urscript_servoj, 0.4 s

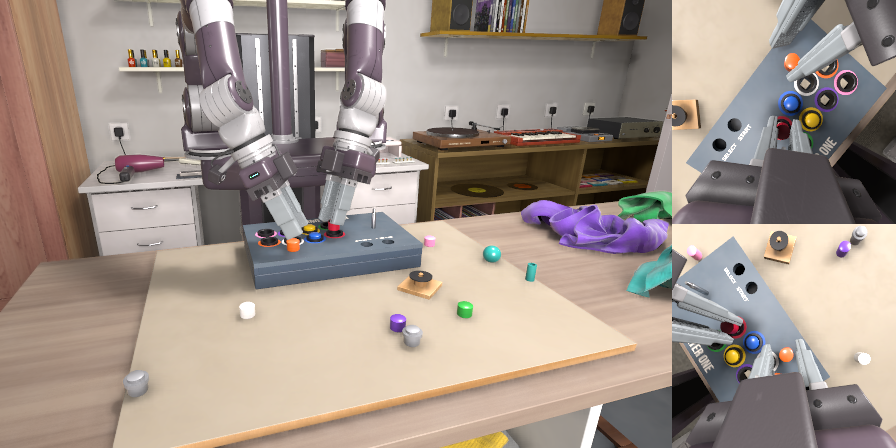R joints -4 5 47 88 45 34 -98, 467 -69 103, 18 41 -89, 91 -41 0, 33. L joints -19 7 37 103 39 22 -78, 416 10 95, 17 -31 -94, -88 -47 0, 20. Torso joints 686. Base. Camera 1133 -192 353, -90 26 -34, 28 96 0
servoj([-0.0761, 0.0918, 0.8284, 1.5324, 0.7865, 0.5985, -1.7170]) # right
rq_move(165) # right
servoj([-0.3359, 0.1183, 0.6446, 1.7973, 0.6838, 0.3843, -1.3549]) # left
rq_move(200) # left
set_torso([0.686])
set_base([0.000, 0.000, 0.0000])

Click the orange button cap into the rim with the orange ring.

servoj([-0.0776, 0.1172, 0.8718, 1.5076, 0.8370, 0.5672, -1.7749]) # right
servoj([-0.3311, 0.1226, 0.6790, 1.7819, 0.7230, 0.3679, -1.4005]) # left
rq_move(255) # left
set_base([0.000, 0.000, 0.0001])
